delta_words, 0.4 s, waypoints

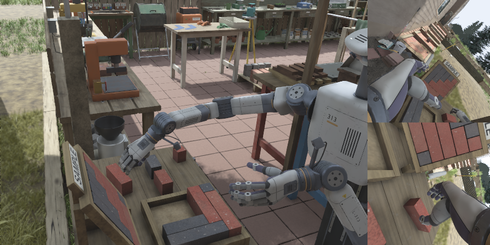R -176 755 1079, -36 91 20, -58 -5 -81, 62, tips 15 8 124, 21 86 125, 4 85 125, -12 86 121, -27 88 110. L 176 509 701, -84 16 52, 52 -3 85, 96, tips 15 12 123, 21 -106 124, 4 -106 125, -13 -107 122, -28 -104 102. Base. Camera 887, 2 45 89, 100 -4 0

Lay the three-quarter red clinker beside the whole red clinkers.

R left 67 down 13 away 45 tipaway 3 cw 15 tipright 1 open 1t500500500i500500500m500500500r500500500l500500500 L right 0
